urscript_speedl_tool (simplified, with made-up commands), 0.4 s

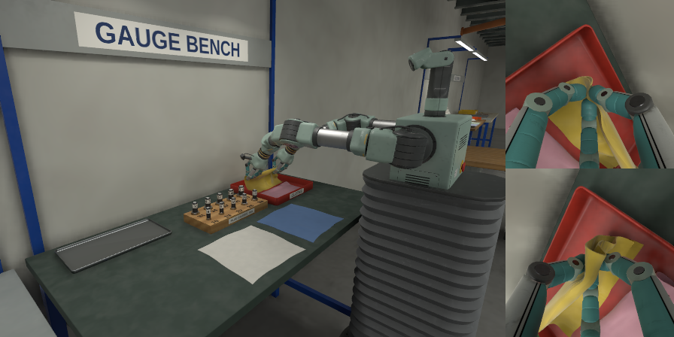R 121 435 1568, -45 80 40, 60 60 -53, 4, tips 0 -7 146, 9 7 147, -9 7 147. L -20 427 1430, -45 80 41, -60 -60 53, 5, tips 0 8 146, 10 -7 147, -10 -7 147. Base. Camera 1372, 0 26 97, 100 0 0

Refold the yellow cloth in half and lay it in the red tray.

right: speedl(in_tool([0.001, 0.004, 0.039, 0.08, -0.01, 0.01]), a=5)
right: rq_move(255)
right: set_thumb([0.000, 0.000, 0.000])
right: set_index([0.000, 0.000, 0.000])
right: set_middle([0.000, 0.000, 0.000])
left: speedl(in_tool([0.001, -0.004, 0.041, -0.08, -0.01, -0.01]), a=5)
left: rq_move(254)
left: set_thumb([0.000, 0.000, 0.000])
left: set_index([0.000, 0.000, 0.000])
left: set_middle([0.000, 0.000, 0.000])
set_base([0.000, 0.000, 0.000])
